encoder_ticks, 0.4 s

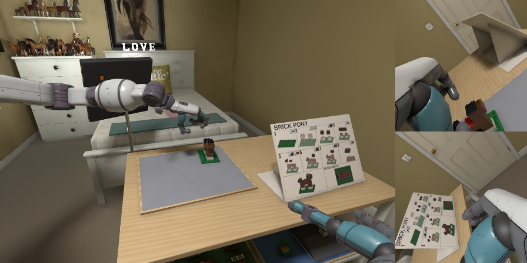R joints 16 44 27 104 80 -54 63, 669 -532 254, 52 82 -24, 76 -57 -31, 119, tips 21 -14 152, 30 130 154, 6 130 155. L joints 84 39 -70 97 39 -49 33, 852 67 183, 30 -7 -95, -82 48 -30, 27, tips 24 -25 133, 25 -91 135, 9 -54 92. Torso joints 494. Base. Camera 302 -574 541, 60 69 -40, 75 -66 0
2229,2546,2361,3234,2954,1430,2762,119,21,-14,152,30,130,154,6,130,155,3007,2494,1255,3153,2489,1495,2422,27,24,-25,133,25,-91,135,9,-54,92,494,0,0,2048

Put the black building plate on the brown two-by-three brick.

2229,2546,2360,3234,2952,1430,2763,119,21,-14,152,30,130,154,6,130,155,2958,2585,1275,3319,2402,1464,2500,28,24,-24,133,25,-90,135,9,-54,92,494,0,0,2048
